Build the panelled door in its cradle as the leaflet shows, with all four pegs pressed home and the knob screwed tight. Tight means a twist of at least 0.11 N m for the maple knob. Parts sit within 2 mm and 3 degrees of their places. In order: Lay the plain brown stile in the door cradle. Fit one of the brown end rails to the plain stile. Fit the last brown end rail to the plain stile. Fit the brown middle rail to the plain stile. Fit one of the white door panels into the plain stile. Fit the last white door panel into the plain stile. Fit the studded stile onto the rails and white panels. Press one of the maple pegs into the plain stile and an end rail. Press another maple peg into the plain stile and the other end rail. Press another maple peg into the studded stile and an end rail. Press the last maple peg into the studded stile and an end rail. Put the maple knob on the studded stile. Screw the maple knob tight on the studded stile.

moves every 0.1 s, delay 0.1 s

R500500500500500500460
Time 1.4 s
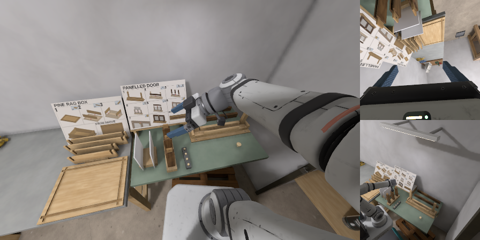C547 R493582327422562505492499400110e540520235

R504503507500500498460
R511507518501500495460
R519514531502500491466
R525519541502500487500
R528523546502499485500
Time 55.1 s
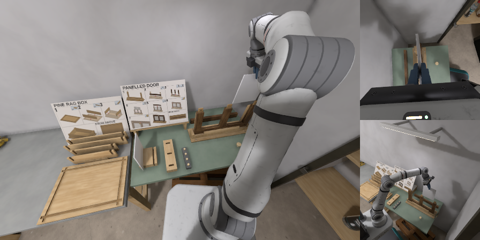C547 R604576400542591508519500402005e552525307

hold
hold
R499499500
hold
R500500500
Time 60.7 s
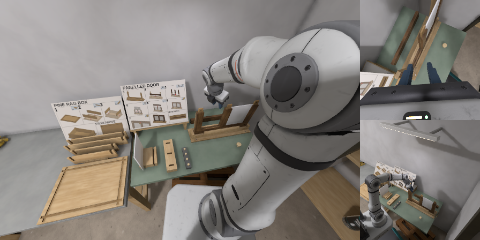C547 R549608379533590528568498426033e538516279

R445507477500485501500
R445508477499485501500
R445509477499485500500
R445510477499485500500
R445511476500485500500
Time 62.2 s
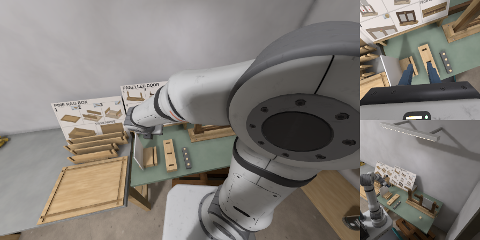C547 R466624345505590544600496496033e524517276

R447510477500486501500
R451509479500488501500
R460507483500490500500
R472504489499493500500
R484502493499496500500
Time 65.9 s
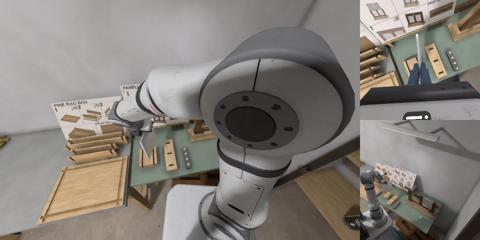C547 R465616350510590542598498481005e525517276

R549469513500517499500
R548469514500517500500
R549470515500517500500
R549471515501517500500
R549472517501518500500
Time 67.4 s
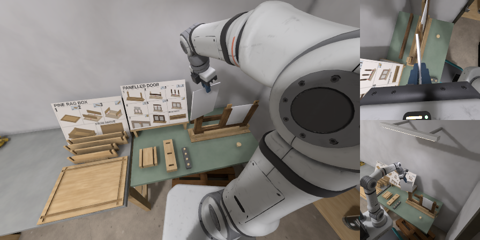C547 R540577377539590518543499410005e537516278

R540495534501517500500
R534499531501514499500
R524501522501510499500
R515502515501506499500
R508501508501504499500
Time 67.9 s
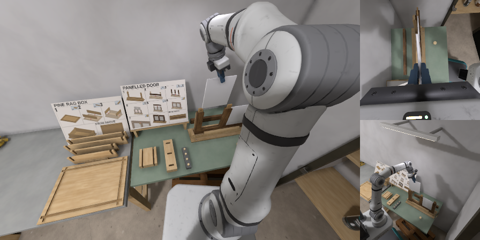C547 R557576390542590508520500402005e538519293

R505500504500502500500
R502500502
R501499501500500500500
hold
hold
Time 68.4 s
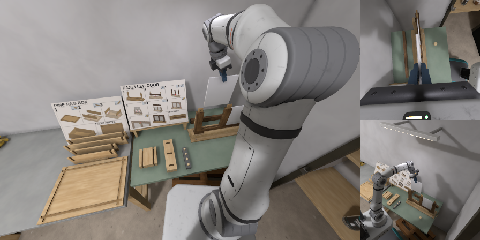C547 R559576392543590507517500401005e538520296

R500506499
R500511499
R500515499
R499515500
R500515499
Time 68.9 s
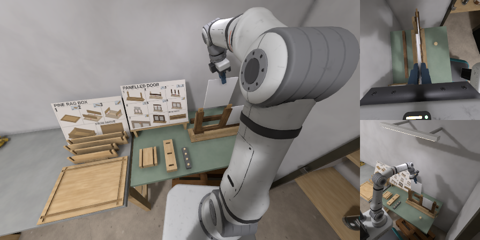C547 R559581392543590507517500401005e538520296

R500513500
R500511499
R500509500
R500506500
R500504499
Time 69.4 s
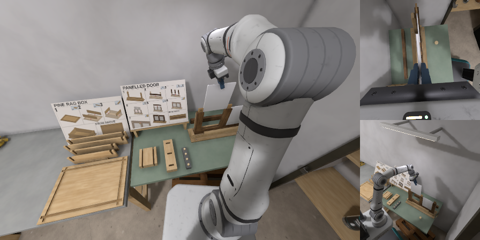C547 R559587392543590507517500401005e538520296

hold
R500500500
hold
hold
R500510500
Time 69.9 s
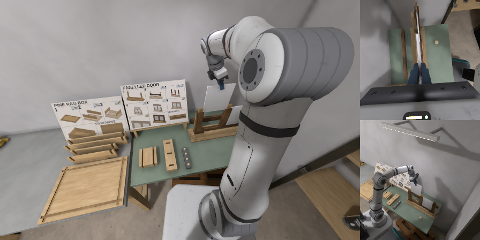C547 R559588392543590507517500401005e538520297

R500522499
R500535500
R499542500
R499546500
R500546500
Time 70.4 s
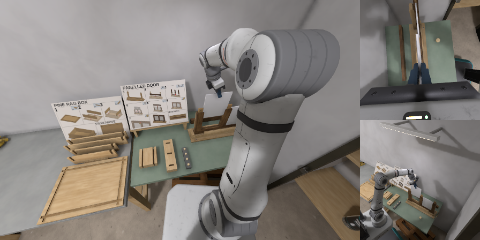C547 R559605393543590507517500401005e537522301

R500546500
R500545500
R500540499
R499532499
R500521499
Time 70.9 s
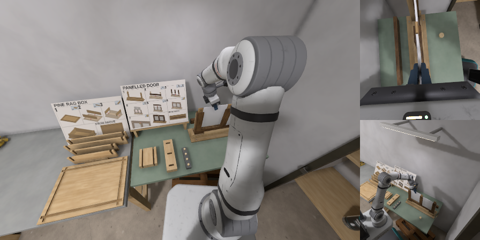C547 R559627393543590508517500402005e537525309

R500514500
R500508500
R500504500
R500502499
hold
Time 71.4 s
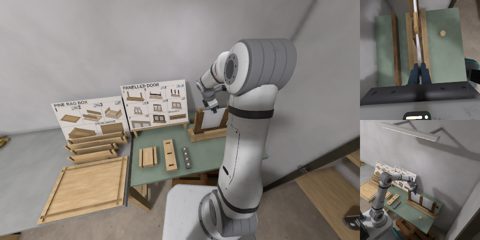C547 R559631393543590508517500402005e537526312

hold
R500503500499501500516
hold
hold
R500501500500500500500
hold
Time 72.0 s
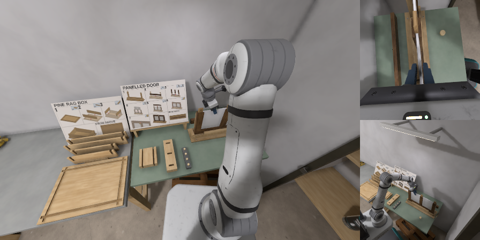C547 R559631393543590507517499401021e537527312

hold
R499494500
R497483499
R497474507501499500500
R499472521
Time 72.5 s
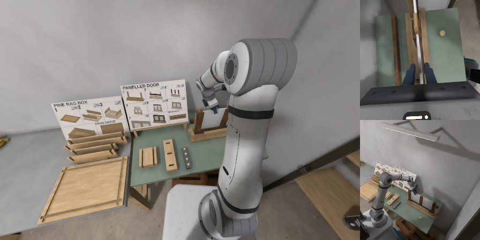C547 R558627393543590507517500401021e537525309

R504482535500500499500
R509499546
R513516547
R515529543500500499500
R515539535501500499528
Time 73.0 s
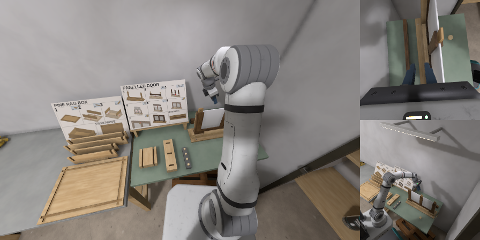C547 R562625412544590507517499401021e538535325

R513546528
R511550523
R509551519500499499500
R505549516
R501543514501500499500
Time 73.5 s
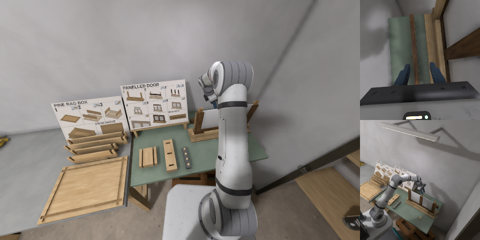C547 R568649425545589507517499401049e540551342

R499533511
R498521508
R498512505
R499506503
R500503502
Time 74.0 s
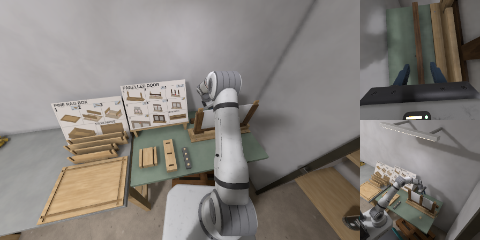C547 R568662430545589508517500401049e539558348

R500501501
hold
hold
hold
R503508500
R507519501
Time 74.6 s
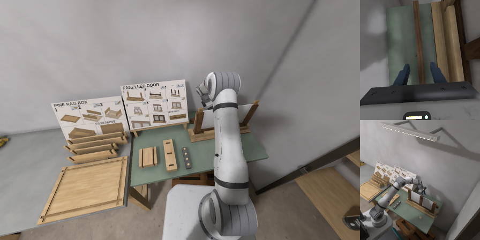C547 R568663430545589508517500401049e539559349

R511530501
R511535502
R510535501
R509532502
R508528501
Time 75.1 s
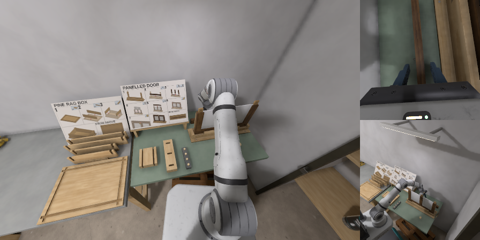C547 R573679431545589508517500401049e542569354

R506523501
R503515500
R502508500500500500460
R501503500500500500460
R500502500500500500460
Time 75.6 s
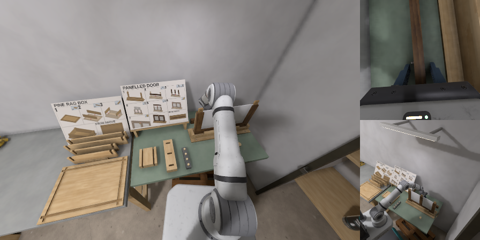C547 R575687431545589508517500401038e543574357

R500501500500500500462
hold
hold
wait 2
R500487500500499500500
R500473500
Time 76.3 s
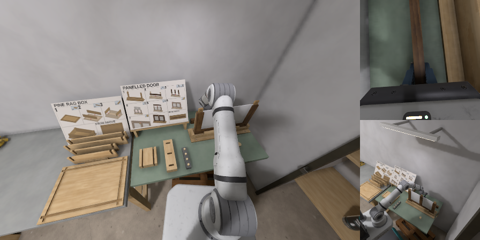C547 R575687431545589508517500401022e543573356

R500455500500497500500
R501445499500496500500
R503440499500494500500
R505440499500493500500
R507440498500492500500
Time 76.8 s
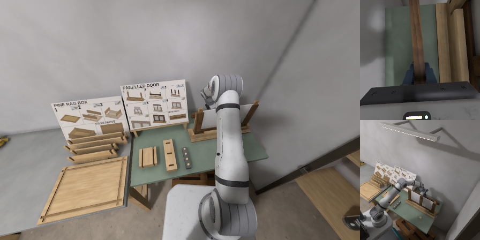C547 R576663431544589511525500403022e544557347

R509440498500492499500
R511441496500490499500
R513442496500488500500
R516442494500486500500
R519444492500484500500
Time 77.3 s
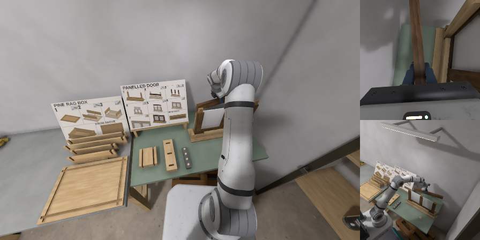C547 R581633429541589519542500409022e547541333

R521450490500482499500
R522456489500481499500
R522464489500481500500
R521470488500481500500
R520477487500480500500
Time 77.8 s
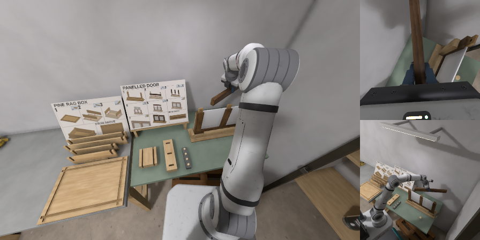C547 R591611424533589531569500428022e552531318

R518481487500480499500
R516485486500480499500
R515488486500481500500
R514490485500481500500
R512493486500480500500
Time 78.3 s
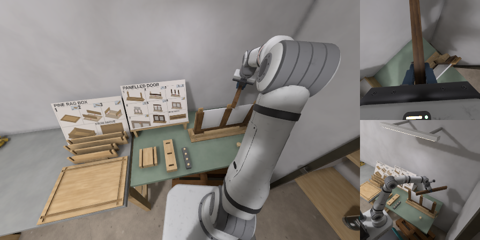C547 R600603417520589540590500457022e556526309

R510495486500480500500
R509496486500480500500
R507497485500480500500
R505499485500480500500
R504500485501480500500
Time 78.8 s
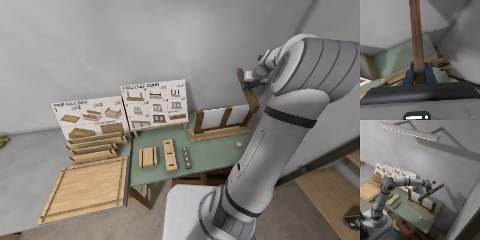C547 R604601409504589545600500492022e560525304

R503500486501480499500
R502500486500480499500
R500501486500480500500
R499502487500480500500
R497502487500481500500
